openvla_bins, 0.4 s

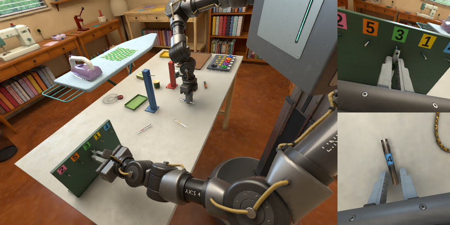R 119 -71 958, 12 75 65, 54 -60 60, 24. L -257 157 605, -84 -10 53, 47 -62 63, 9. Base. Camera 597, -11 -75 -65

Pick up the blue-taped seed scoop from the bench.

128 131 130 128 128 128 55 120 127 133 128 128 128 1 128 128 128
